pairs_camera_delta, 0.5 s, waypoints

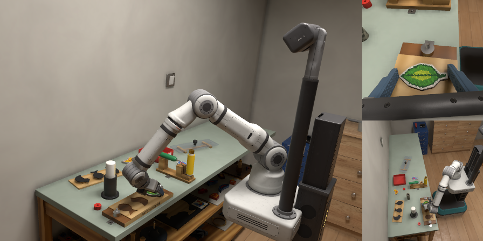R -129 308 1435, 23 48 85, 92 18 -35, 90. Base. Camera 1564, 8 -95 -29

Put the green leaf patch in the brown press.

position x=+0 y=+1 z=+0 rotation rx=-0.1 ry=+0.0 rz=-0.1 grip=+15 | base forward=+0 left=+0 turn_left=+0.0
